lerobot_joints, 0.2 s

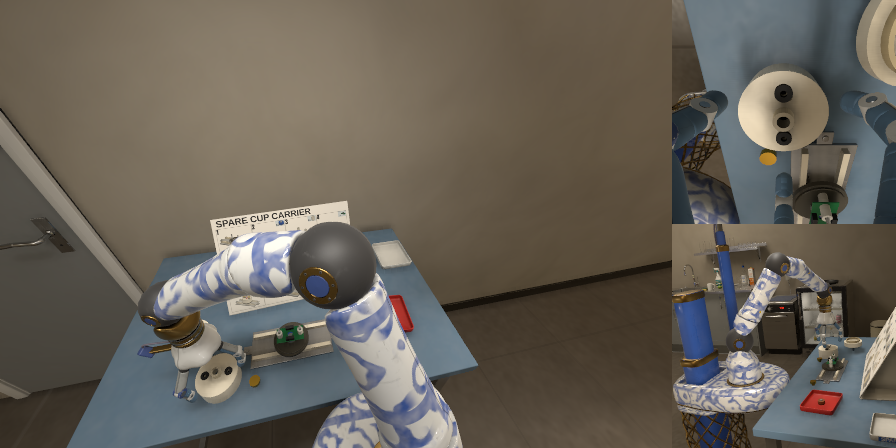R joints -31 29 35 101 -20 56 100, 306 388 78, 0 0 -100, 89 -45 0, 105, tips 0 -61 146, 52 30 146, -53 30 147. Torso joints 490. Base. Camera 26 139 678, 79 -11 -60, -14 -99 0
{"j1.pos": -30.9, "j2.pos": 29.0, "j3.pos": 35.0, "j4.pos": 100.8, "j5.pos": -19.6, "j6.pos": 56.3, "j7.pos": 100.4, "grip.pos": 74, "thumb_x.pos": 0.0, "thumb_y.pos": -60.7, "thumb_z.pos": 146.5, "index_x.pos": 52.3, "index_y.pos": 30.3, "index_z.pos": 146.4, "middle_x.pos": -52.6, "middle_y.pos": 30.4, "middle_z.pos": 146.7, "t1.pos": 489.8, "forward.pos": 0.0, "left.pos": 0.0, "turn_left.pos": 0.0}

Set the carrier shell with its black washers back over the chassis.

{"j1.pos": -30.8, "j2.pos": 29.0, "j3.pos": 35.0, "j4.pos": 101.0, "j5.pos": -19.6, "j6.pos": 56.0, "j7.pos": 100.3, "grip.pos": 75, "thumb_x.pos": 0.0, "thumb_y.pos": -60.6, "thumb_z.pos": 146.3, "index_x.pos": 52.6, "index_y.pos": 30.5, "index_z.pos": 146.4, "middle_x.pos": -52.9, "middle_y.pos": 30.5, "middle_z.pos": 146.7, "t1.pos": 489.8, "forward.pos": 0.1, "left.pos": -0.2, "turn_left.pos": 0.0}
